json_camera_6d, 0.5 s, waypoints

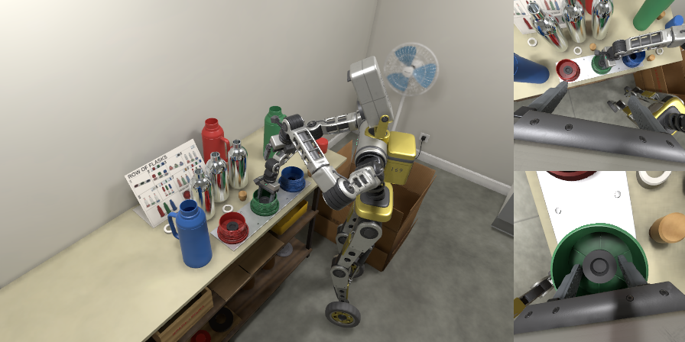R 42 152 1799, -17 86 47, -75 -43 51, 66. L 92 -70 1370, -16 45 88, 92 -25 30, 110. Base. Camera 2106, 0 -77 -64
{"right": {"position": [0.042, 0.152, 1.799], "rotation": [-0.641, 0.266, -0.720, -0.747, -0.429, 0.507], "gripper": 0.066}, "left": {"position": [0.092, -0.070, 1.370], "rotation": [-0.351, -0.860, 0.370, 0.922, -0.249, 0.296], "gripper": 0.110}, "base": [0.000, 0.000, 0.000]}

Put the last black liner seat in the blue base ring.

{"right": {"position": [0.042, 0.122, 1.772], "rotation": [-0.642, 0.265, -0.720, -0.747, -0.431, 0.507], "gripper": 0.066}, "left": {"position": [0.092, -0.070, 1.370], "rotation": [-0.351, -0.860, 0.370, 0.922, -0.249, 0.295], "gripper": 0.110}, "base": [0.000, 0.000, 0.000]}
